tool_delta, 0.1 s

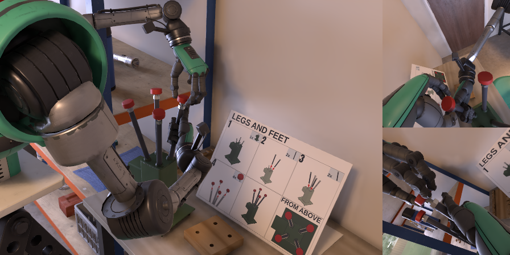R -78 579 1099, -81 -19 55, 53 14 84, 0, tips 64 98 77, 23 44 56, 5 45 53, -13 44 54, -28 41 61. L -14 503 1079, -20 98 -4, -76 -12 64, 34, tips 17 -22 123, 23 -71 125, 6 -71 124, -10 -40 61, -21 -40 54. Base. Camera 897, 1 48 88, 100 -1 0

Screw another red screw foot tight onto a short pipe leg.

R499499500499496500500t500498503i500502500m500502498r500502499l500500499 L501499500500500500501t500501501i500500501m500500501r500500502l500500503 B500500500
